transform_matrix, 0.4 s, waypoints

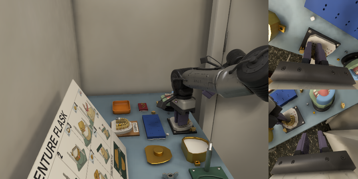R 377 -170 112, 58 0 -82, 1 -100 0, 27. L 474 -35 42, -1 1 -100, 57 -82 -1, 13. Base. Camera 474 751 501, 21 -90 -39, -97 -22 -1
right matrix: 0.816 0.005 0.578 0.377 0.003 -1.000 0.004 -0.170 0.578 -0.002 -0.816 0.112; gripper: 0.027
left matrix: 0.823 0.567 -0.009 0.474 0.567 -0.823 0.010 -0.035 -0.002 -0.013 -1.000 0.042; gripper: 0.013
base: 0.000 0.000 0.000

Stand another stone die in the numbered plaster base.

right matrix: 0.815 0.015 0.580 0.377 0.010 -1.000 0.011 -0.169 0.580 -0.003 -0.815 0.112
left matrix: 0.823 0.568 -0.009 0.474 0.568 -0.823 0.010 -0.034 -0.002 -0.013 -1.000 0.034; gripper: 0.008
base: 0.001 0.000 -0.001
